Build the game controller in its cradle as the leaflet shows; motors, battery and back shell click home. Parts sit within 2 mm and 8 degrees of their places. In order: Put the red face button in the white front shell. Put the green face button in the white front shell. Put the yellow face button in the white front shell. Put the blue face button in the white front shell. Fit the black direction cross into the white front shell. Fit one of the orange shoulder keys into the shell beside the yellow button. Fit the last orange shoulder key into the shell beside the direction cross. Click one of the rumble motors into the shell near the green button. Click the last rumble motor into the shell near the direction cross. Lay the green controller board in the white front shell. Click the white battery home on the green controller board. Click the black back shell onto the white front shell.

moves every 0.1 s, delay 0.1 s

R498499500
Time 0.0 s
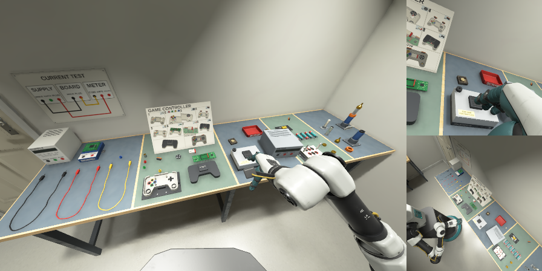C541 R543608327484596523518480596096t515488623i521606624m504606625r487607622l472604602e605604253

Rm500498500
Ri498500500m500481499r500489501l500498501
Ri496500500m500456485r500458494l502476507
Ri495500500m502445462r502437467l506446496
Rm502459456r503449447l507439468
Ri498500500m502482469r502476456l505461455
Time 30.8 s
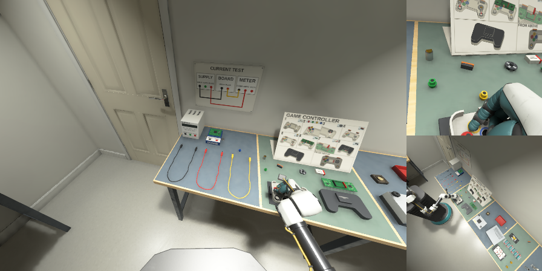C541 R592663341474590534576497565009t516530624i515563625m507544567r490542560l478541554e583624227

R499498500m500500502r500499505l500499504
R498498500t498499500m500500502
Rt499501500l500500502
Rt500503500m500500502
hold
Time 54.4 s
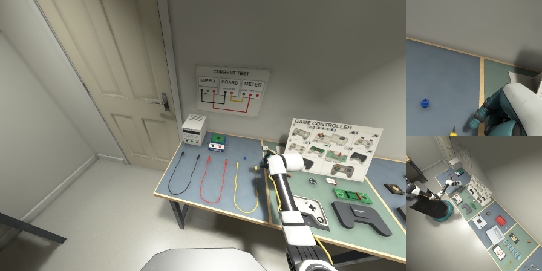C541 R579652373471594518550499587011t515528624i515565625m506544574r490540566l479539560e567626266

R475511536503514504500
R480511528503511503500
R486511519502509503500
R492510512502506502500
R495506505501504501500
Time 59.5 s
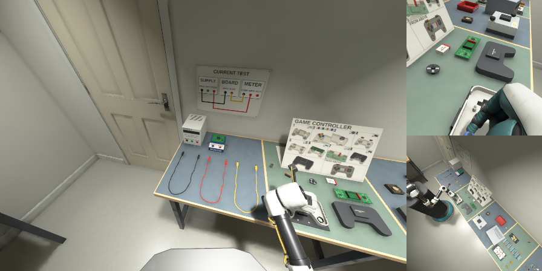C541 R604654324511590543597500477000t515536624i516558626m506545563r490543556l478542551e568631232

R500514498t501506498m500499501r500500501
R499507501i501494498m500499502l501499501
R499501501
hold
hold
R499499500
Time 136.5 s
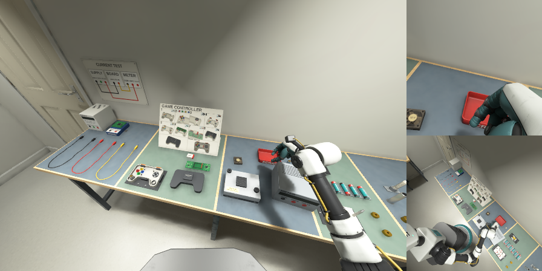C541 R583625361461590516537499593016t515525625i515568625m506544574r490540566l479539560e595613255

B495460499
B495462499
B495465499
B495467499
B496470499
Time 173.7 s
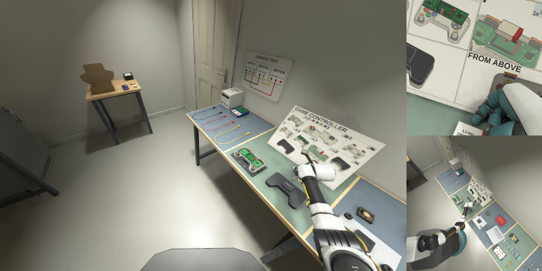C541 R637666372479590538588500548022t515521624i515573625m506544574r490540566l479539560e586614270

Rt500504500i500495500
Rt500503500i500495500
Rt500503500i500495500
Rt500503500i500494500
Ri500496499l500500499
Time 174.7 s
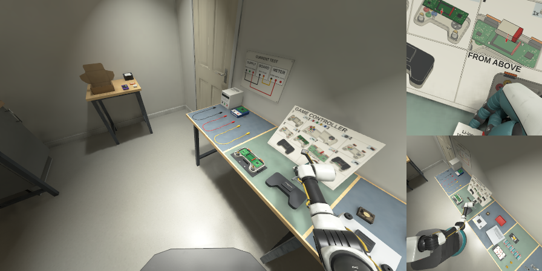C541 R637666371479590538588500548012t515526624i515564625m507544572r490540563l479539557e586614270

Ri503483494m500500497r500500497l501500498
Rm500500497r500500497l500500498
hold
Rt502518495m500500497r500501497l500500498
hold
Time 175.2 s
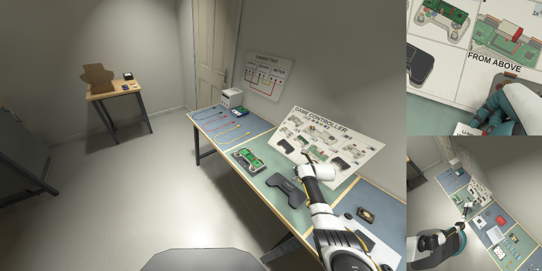C541 R637666371479590538588500548012t515527624i516564625m507544567r490540559l479540553e586614270

Rm500500497l500501498
R498497499
Rm500501498r499501499
hold
Rr500501499l500501499
hold
R499497499
R499491499
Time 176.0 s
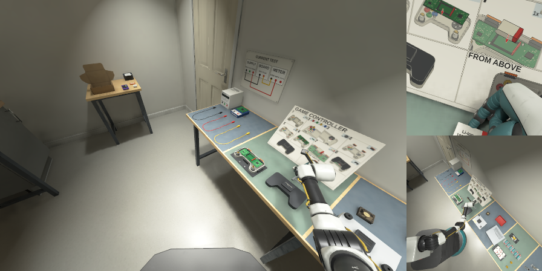C541 R637666371479590538588500548013t515527624i516564625m507545563r490542556l478541551e586614270

R498479499
R492467501
R482460504
R468461509500499501500
R457468512
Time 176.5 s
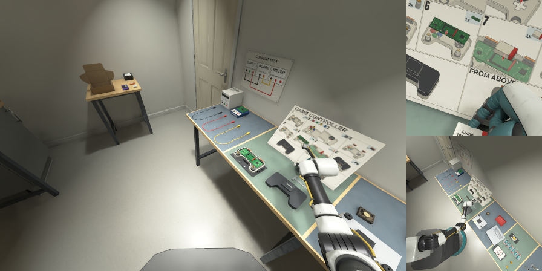C541 R634655372480590538588500547013t515527624i516564625m507545563r490542556l478542551e588614268

R449476515499499501500
R446484516499499500500
R445488516
R444492516500499501500
R444495516
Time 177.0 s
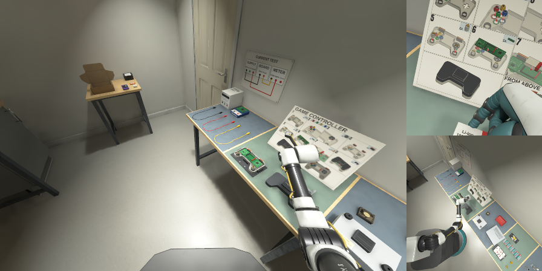C541 R610645379478590537587501549013t515527624i516564625m507545563r490542556l478542551e576618273

R444498516
R445502516500499500500
R447506515
R454511513500499500500
R464516509t503518495i502484495r499501500
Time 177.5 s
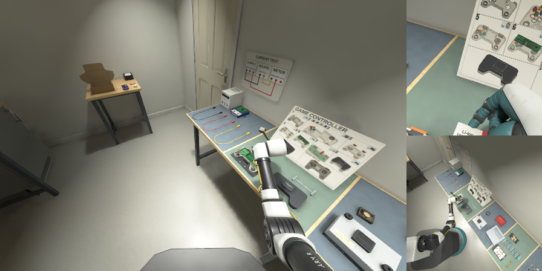C541 R583645388477590537587502550013t515527624i516564625m507545563r490542556l478542551e555621281

R477518506500499501500
R489518502
R497513500
hold
hold
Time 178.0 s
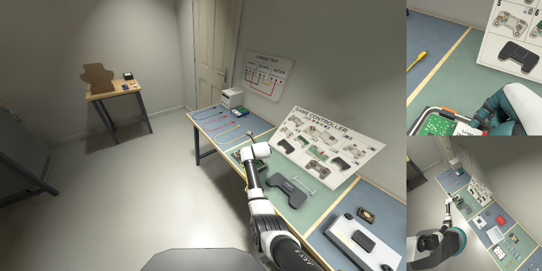C541 R572655391476590536586503550013t516527624i515564625m507545563r490543556l478542551e547621282

R499498499
hold
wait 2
R500500499500499499500
R500501499501497498500
R500501499
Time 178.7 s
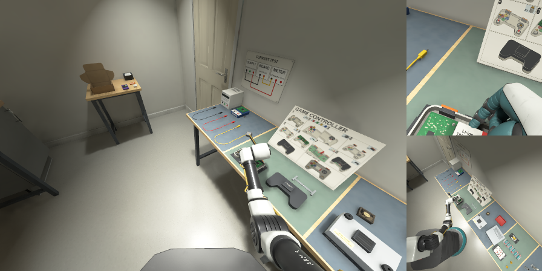C541 R572656391476590536586502551013t516527624i515564625m507545563r490543556l478542551e547621282

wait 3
R499499499
hold
R499500499500499501500
R499501499
R499502499500500500500
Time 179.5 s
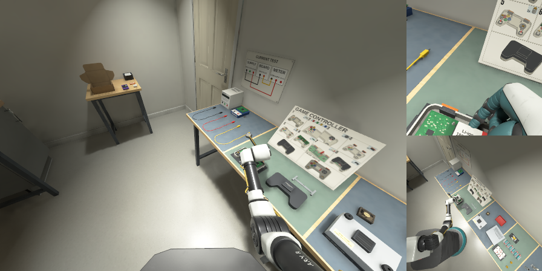C541 R572656391476590536585501553013t516527624i515564625m507545563r490543556l478542551e547622281

R499503499
R499503499
R499503499
R499503500
hold
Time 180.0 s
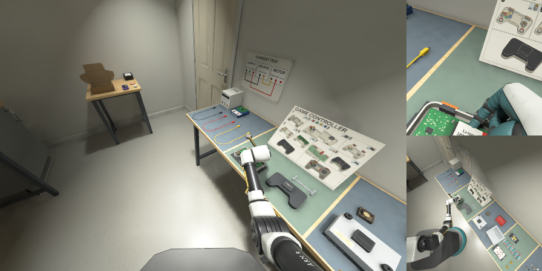C541 R573658391476590536585501553013t516527624i515564625m507545563r490543556l478542551e548622281

Rt501518495
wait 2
R499504499t501520494i503481494
R499506499t501521494
R499509499
R499510498t501520494
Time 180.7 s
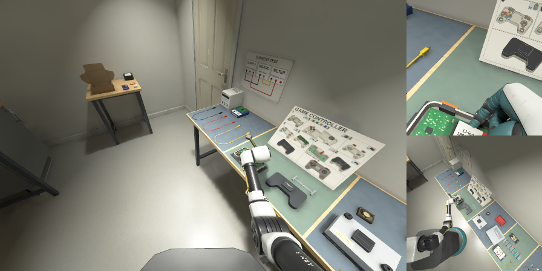C541 R573658391476590537585501553012t516527624i515564625m507545563r490543556l478542551e548622282

R499510498
hold
hold
R499512499t501529490i504473489
R499514498t501531489i505471488
Rt501530489i503470487
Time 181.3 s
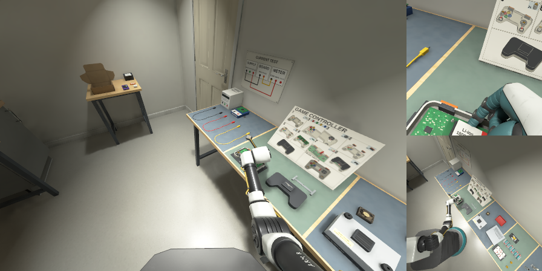C541 R574659391476590537585501553012t518527624i520563626m507545563r490543556l478542551e548622282

R498512500
hold
hold
R499515498
R499517497
R499517497
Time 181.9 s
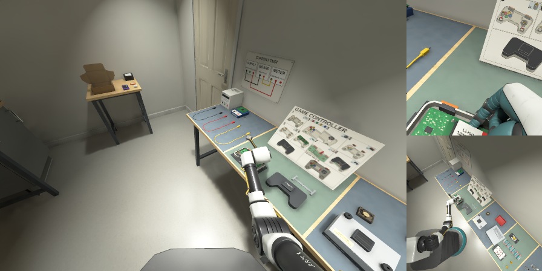C541 R574659392476589538584500554012t517527624i516563625m507545563r490543556l478542551e549622282

hold
hold
R499519497t503538483i507464481
R500521497t503539482i508462480
Rt503540482
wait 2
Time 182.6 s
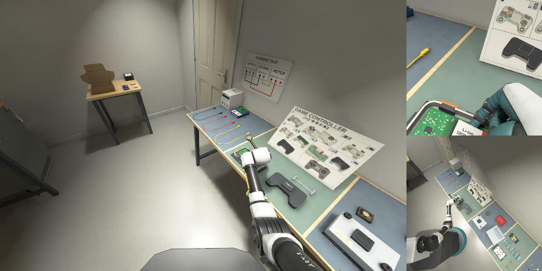C540 R574659392476589539584500554012t518527624i516563625m507545563r490543556l478542551e549622282

hold
R499522496t504545477i509458475
R499523496t504546476i509457474
Ri509457473
hold
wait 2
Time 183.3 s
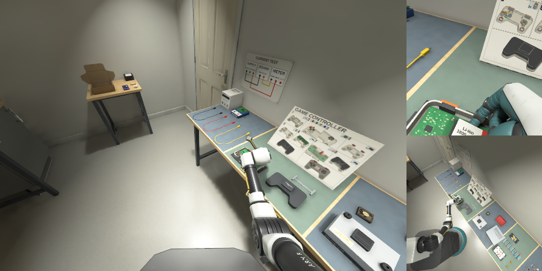C540 R574660392476589539584500554011t518528623i516564624m507545563r490543556l478542551e549622282

R500518497t503542478i508458476
R500514498t502539482i507461480
R500510498t501536484i506463482
R500507498t501534486i506465484
R499503498t501533487i505466485
R499500499t501532487i505467485
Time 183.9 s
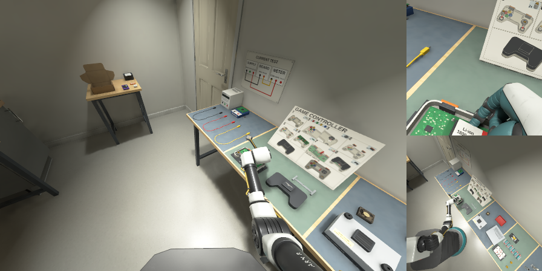C541 R573659391476590537584501554011t518528624i516564625m507545563r490543556l478542551e549622281

R499496499t502532488i505468486
R498493499t502532488i505469486
R498493499i504470486
Ri505470487
hold
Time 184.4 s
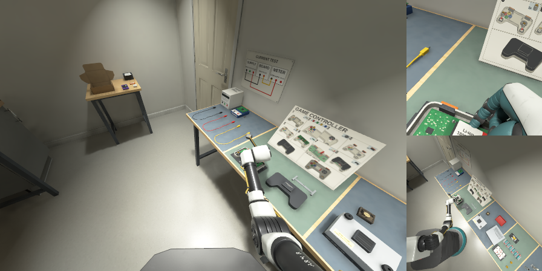C541 R573658390476590536585502553012t517527624i516564625m507545563r490543556l478542551e548622281

hold
hold
hold
R500500499t503530488
R500501499499500499500
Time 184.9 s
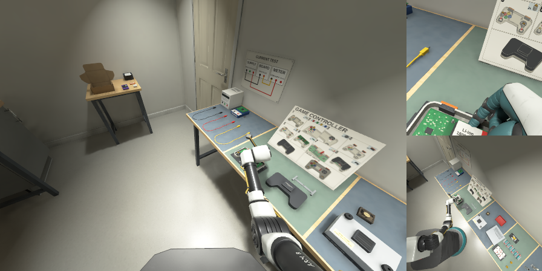C541 R573658391476590536585501553012t516528624i517564625m507545563r490543556l478542551e548622281

R499501499498500499500
R498501499497500498500
R498501500496500497500
R498501500495500497500
R498501500494500497500
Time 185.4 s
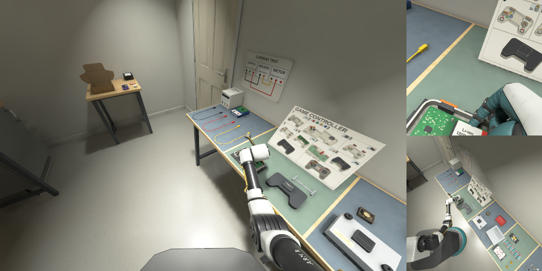C541 R573658391479592532585501553012t517528624i517564625m507545563r490543556l478542551e547621282

R498501499495500497500
hold
R499501499
hold
hold
R499500499t504530489
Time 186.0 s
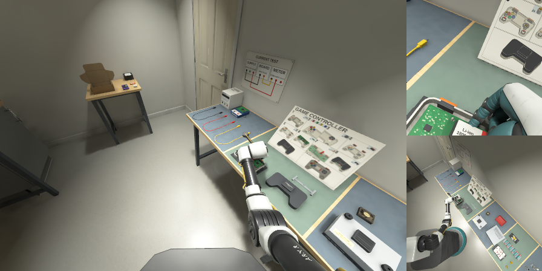C541 R573658391482595527585501553012t517528624i517564625m507545563r490543556l478542551e546619285

R498499498
R498500498
R498502498
R499504498
R499507498
R499508498
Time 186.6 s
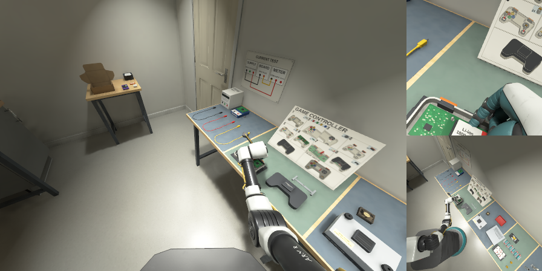C541 R573659391482594527585501553012t518528624i517564625m507545563r490543556l478542551e546619285

R499508497
R499508497
hold
hold
R498509497
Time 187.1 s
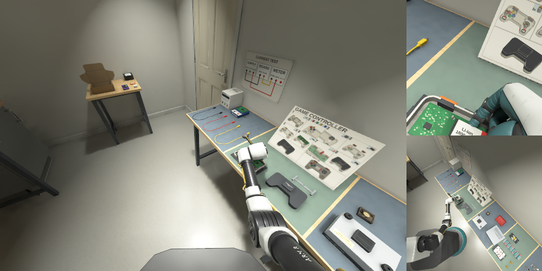C541 R573660391482594528585500553012t519527624i517564625m507545563r490543556l478542551e546620285

R498512497
hold
R498512497498500501500t500530489
hold
hold
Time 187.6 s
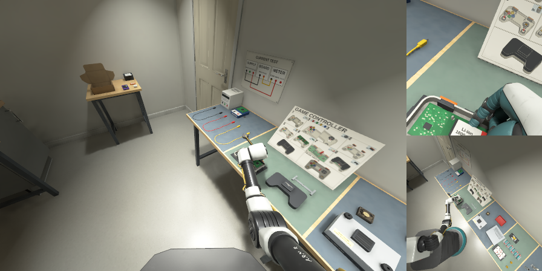C541 R573660391482594529585500553012t519527624i517563625m507545563r490543556l478542551e546620285

R498514496t501535485i505466483
R498516496t502540481i506462479
hold
hold
R498506497
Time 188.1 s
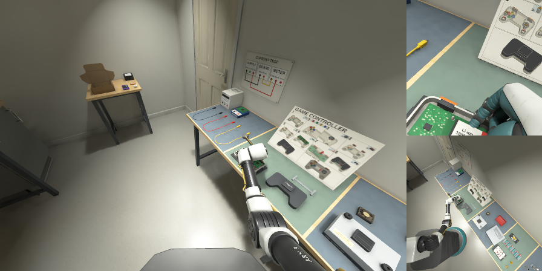C541 R573660392482594529585499553012t518527624i516563625m507545563r490543556l478542551e546620285

R498498498t501532488i504471487
R498497499t500511498i501489497
R498497498t500499500i500501500
Rt501497500i500503500
Rt500495500i500504500
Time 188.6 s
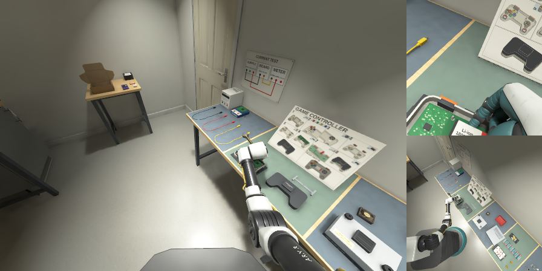C541 R573659390482595527585502553015t518525624i516566625m507545563r490543556l478542551e545620284

R498497499t499495500i500505500m500499505r500500503l500499504
Rt498497500i499505500m500498507r500499504l500499503
Rt498500500m500498508r500498507l501498506
Ri499501500m500500506l501499503
Rt499501500m500501504r500500503l500500503
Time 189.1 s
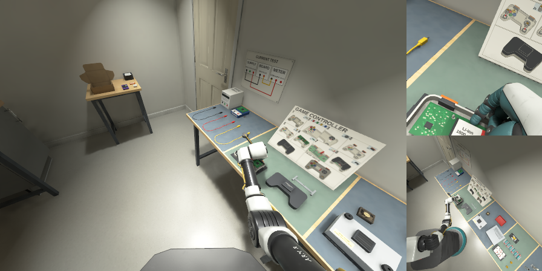C541 R572659390481595527585502553021t516521625i515572625m507543572r490541563l478540556e545620285

R499497498r500500502l500500502
Rr500500502
hold
Rm500500501r500500501l501500501
Rr500499501
hold
R499491499
R499479499
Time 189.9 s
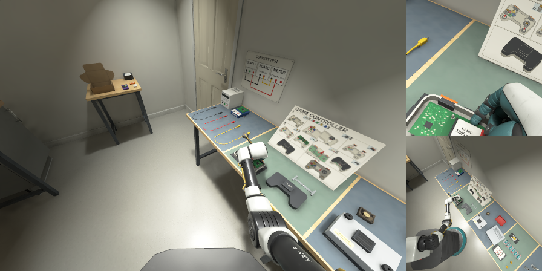C541 R572659390481595527585502553021t515522625i515572625m507543574r490540566l479540559e545620284

R504470492
R514468479501500500500
R525474466501499501500t500490500i500511500
R531481457502499501500
R534489453
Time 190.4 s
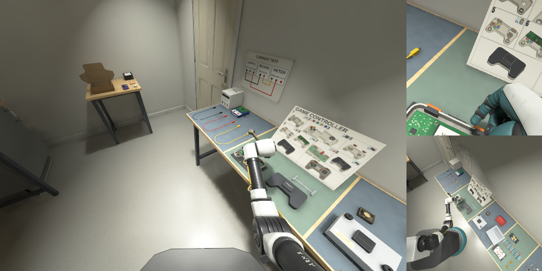C541 R579646381481594528584501554028t515517625i515577626m507544574r490540566l479540559e555624275

R534495452502500501500
R534498453
R534501453501499501500
R534504453501499500500
R533507454502499500500
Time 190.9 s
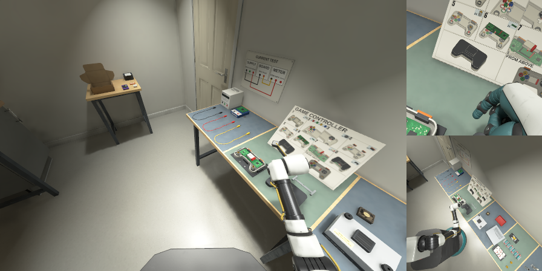C541 R597645357479593531584501554036t515512624i515582625m507544574r490540566l479540559e582624249

R528511459502499501500
R523514466
R516516477
R510516487501500500500
R504513494
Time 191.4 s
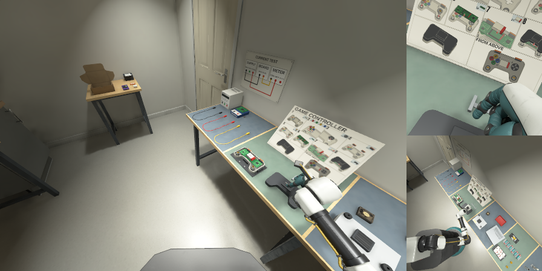C541 R609652341478592533583500555036t515512624i515582625m507544574r490540566l479540559e600611229

R501506498
hold
hold
hold
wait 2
R499500502
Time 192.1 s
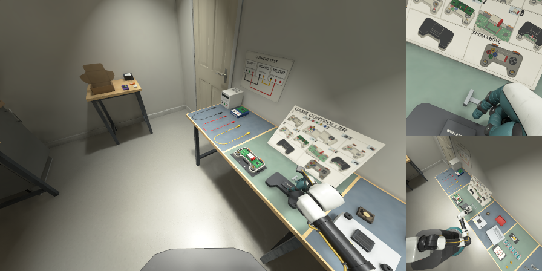C541 R610655340478592533583500555036t515512624i515582625m507544574r490540566l479540559e600611228

hold
hold
hold
R497504503
R495510506
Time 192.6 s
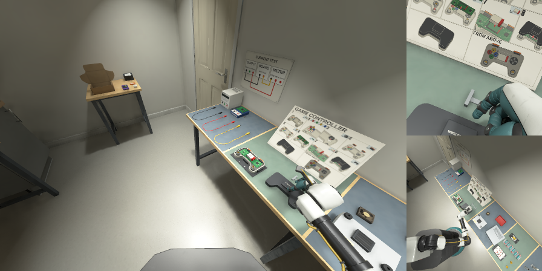C541 R610655340478592533583500555036t515512624i515582625m507544574r490540566l479540559e600612229

R494512508
R494509507
R496505505
R497502502
hold
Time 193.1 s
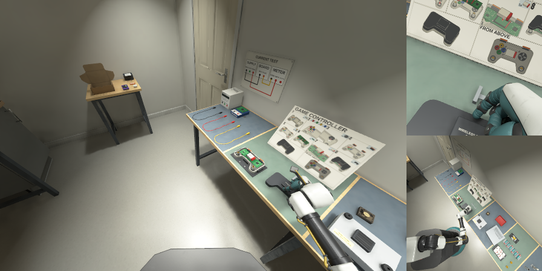C541 R608660343478592533583500555036t515512624i515583625m507544574r490540566l479540559e592618232

R499499500
hold
Rt500506500i500495500
hold
Rt500501500i500495500
Ri500499500
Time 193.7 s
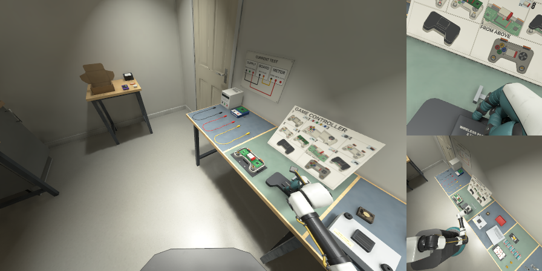C541 R608661343478592533583500555031t515515625i515579625m507544574r490540566l479540559e592619232

Rt500508499i500492499m500500499r500500499
Rt501518497i502484497m500500497r500500497l500500498
Rt501523496i502479496
R499499500t501520496i502481496m500500497r500500497l501500497
Rt501522495i502478495m500500497r500500497
Rm500500497l501501498
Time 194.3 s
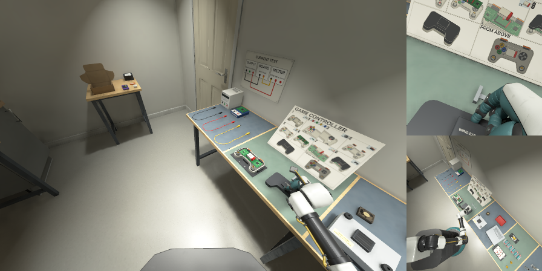C541 R608661343478592533583500555023t515520624i515574625m507544571r490540563l479540557e592619232

Rm500500497r500500497l500500498
Rt501519496i502482496m500500497l500500498
Rt501512498i501489498m500500497r500501497l500500498
R499497500t501510499i501491499m500500497r500501497l500501498
R499488500m500500497l500501498
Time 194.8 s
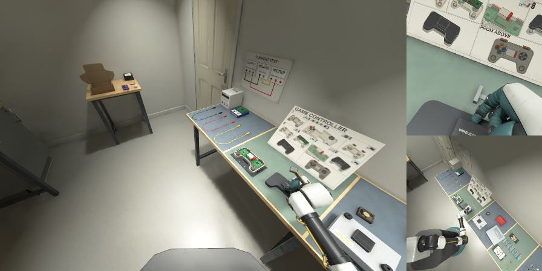C541 R608661343478592533583500555024t515520624i515573625m507544566r490540559l479540553e592619232

R498476502m500501498r500501498
R494465508t501510498m500501498l500501499
R488459515t501511498i501488498r500502499
R480462526500501500500t501513497i501486497
R474469534500501499500t501515497i502484497
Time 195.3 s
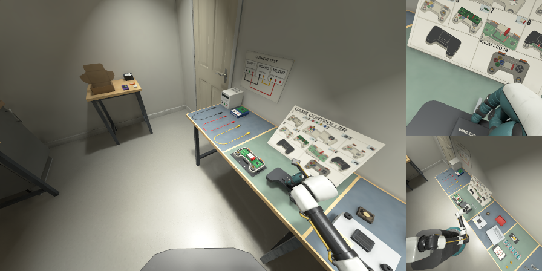C541 R606649346478592534583500555024t515520624i515574625m507545563r490542556l478542551e595616236

R470478540500501499500t501518496i502481496
R469484541500501499500t502520495i503480495
R468489542t502523494i503478494
R467492542500501500500
R467496542
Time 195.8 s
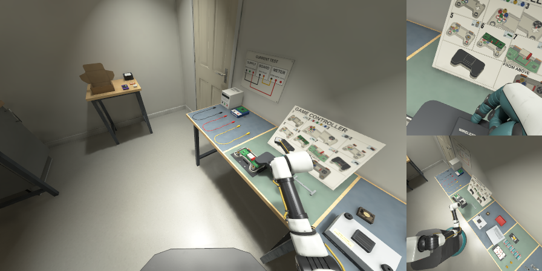C541 R590638367480592534584499554024t515520624i516573625m507545563r490542556l478542551e566626266

R467500542501501499500t502522495
R469504540501501499500
R471508536
R478513528500501499500
R484518519
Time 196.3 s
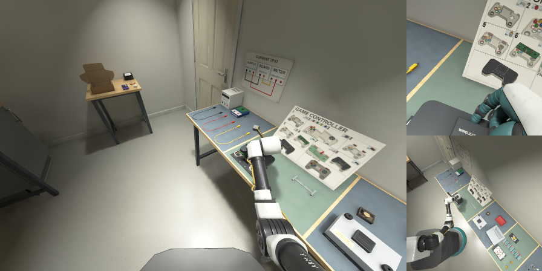C541 R577640386481592534585499552024t515520624i516573625m507545563r490542556l478542551e550622281

R492518509
R496515502
R499508499
hold
hold
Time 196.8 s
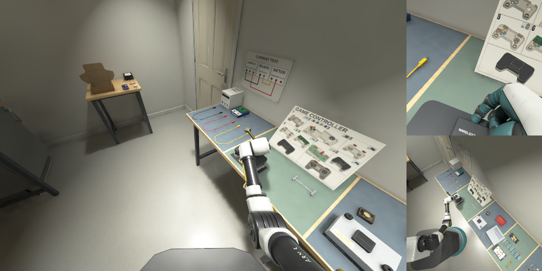C541 R572649391481592534586498552024t515520624i516573625m507545563r490542556l478542551e546620284

hold
hold
R500498498
hold
R500497498
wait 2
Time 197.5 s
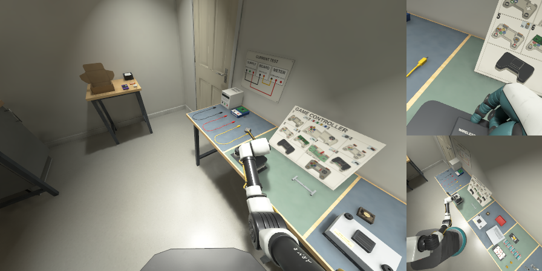C541 R573648391481592534586498552024t515520624i516573625m507545563r490542556l478542551e546620283

Rt503522494i502478494
hold
R499499499
R499502498
R499504498500501500500
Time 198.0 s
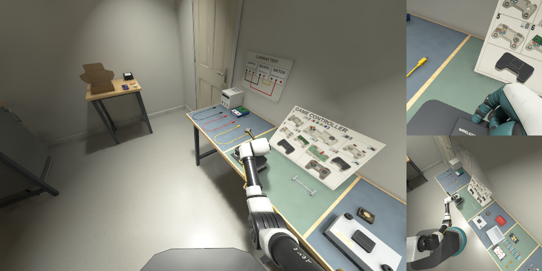C541 R573649391481592534586498552024t516520624i515573625m507545563r490542556l478542551e546620283

R499504498
R499504499
R499504499
R499504499
R499503499
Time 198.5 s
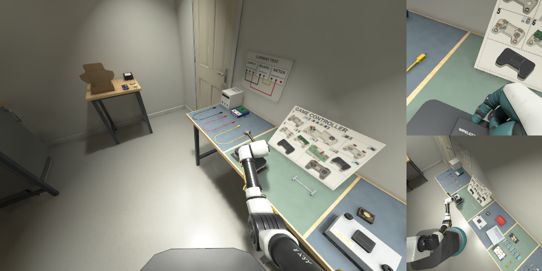C541 R573652391482592534586498551024t516520624i515573625m507545563r490542556l478542551e546621283

R499503499500501500500
R499502499
R499501499
R499501499
hold
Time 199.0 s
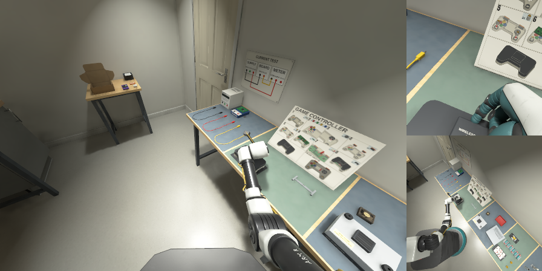C541 R573654391482592535586498550024t517520624i515573625m507545563r490542556l478542551e546621283

hold
hold
R499498499499500497500t500522495
R498497499499500495500
R497496500499500496500
R497496501
